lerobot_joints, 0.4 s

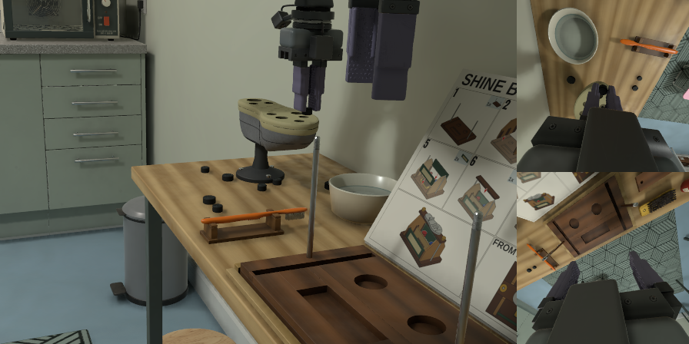R joints -20 6 -15 123 3 -101 13, 299 -179 291, 0 0 -100, 0 -100 0, 94. L joints -12 5 11 98 -71 -82 -11, 313 266 187, 0 0 -100, -95 -32 0, 16. Torso joints 744. Base. Camera 137 -757 367, 9 96 -28, 100 -8 4
{"right_j1.pos": -20.2, "right_j2.pos": 6.1, "right_j3.pos": -14.7, "right_j4.pos": 122.5, "right_j5.pos": 2.9, "right_j6.pos": -101.4, "right_j7.pos": 13.1, "right_grip.pos": 100, "left_j1.pos": -12.1, "left_j2.pos": 5.2, "left_j3.pos": 10.7, "left_j4.pos": 98.3, "left_j5.pos": -70.6, "left_j6.pos": -82.1, "left_j7.pos": -10.6, "left_grip.pos": 17, "t1.pos": 744.0, "forward.pos": 0.0, "left.pos": 0.0, "turn_left.pos": 0.0}

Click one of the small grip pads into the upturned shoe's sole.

{"right_j1.pos": -20.2, "right_j2.pos": 6.2, "right_j3.pos": -14.7, "right_j4.pos": 122.5, "right_j5.pos": 2.9, "right_j6.pos": -101.4, "right_j7.pos": 13.1, "right_grip.pos": 100, "left_j1.pos": -13.6, "left_j2.pos": 5.0, "left_j3.pos": 15.4, "left_j4.pos": 98.4, "left_j5.pos": -67.7, "left_j6.pos": -81.1, "left_j7.pos": -18.0, "left_grip.pos": 0, "t1.pos": 744.2, "forward.pos": -0.2, "left.pos": 0.0, "turn_left.pos": 0.0}
